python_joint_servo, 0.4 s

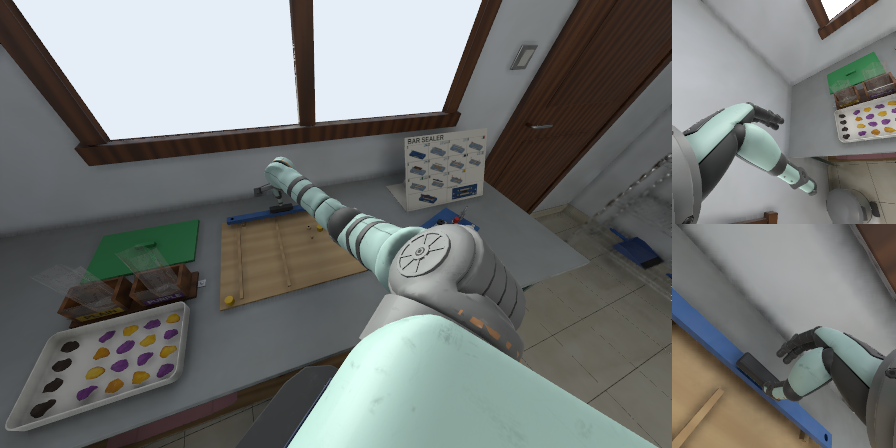R joints 44 33 -1 50 32 -73 50, 627 -465 894, -1 0 -100, 84 -55 -1, 38, tips 13 14 104, 20 65 105, 5 65 105. L joints 13 130 20 107 143 -83 56, 387 328 1344, 0 0 -100, -100 0 0, 81, tips 13 10 103, 18 -89 104, 3 -90 105. Torso joints 319. Base. Head -52 44. Camera 72 -65 1450, 40 -57 -72, -79 -62 4
right.servo_j([0.774, 0.571, -0.010, 0.872, 0.560, -1.270, 0.868])
right.gripper.move(0.038)
right.move_thumb(0.013, 0.014, 0.104)
right.move_index(0.020, 0.065, 0.105)
right.move_middle(0.005, 0.065, 0.105)
left.servo_j([0.227, 2.268, 0.353, 1.869, 2.497, -1.444, 0.972])
left.gripper.move(0.081)
left.move_thumb(0.013, 0.010, 0.103)
left.move_index(0.018, -0.089, 0.104)
left.move_middle(0.003, -0.090, 0.105)
torso.move(0.319)
base.move(0.000, 0.000, 0.000)
head.move(-0.906, 0.767)

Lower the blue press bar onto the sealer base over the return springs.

right.servo_j([0.772, 0.571, -0.012, 0.865, 0.558, -1.260, 0.865])
right.move_thumb(0.013, 0.015, 0.104)
right.move_middle(0.005, 0.064, 0.105)
